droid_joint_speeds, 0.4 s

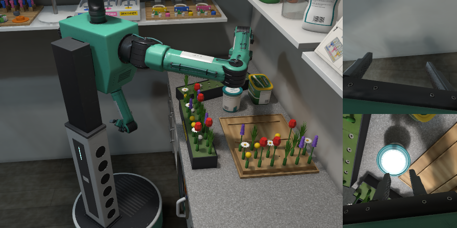R joints 72 74 -68 101 86 -96 20, 539 -488 1150, -1 0 -100, 10 -99 0, 39. L joints 34 4 -137 47 -140 90 -50, 330 286 586, 24 86 -44, 59 -49 -64, 110. Torso joints 797. Base. Camera -894 -1175 1939, 65 52 -56, 62 -79 -2

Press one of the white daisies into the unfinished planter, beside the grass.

[-0.19, 0.56, 0.01, 0.13, 0.12, 0.23, -0.44, 0.65, 0.00, 0.00, 0.00, 0.00, 0.00, 0.00, 0.00, 0.00, 0.000, 0.000, 0.000, 0.000]
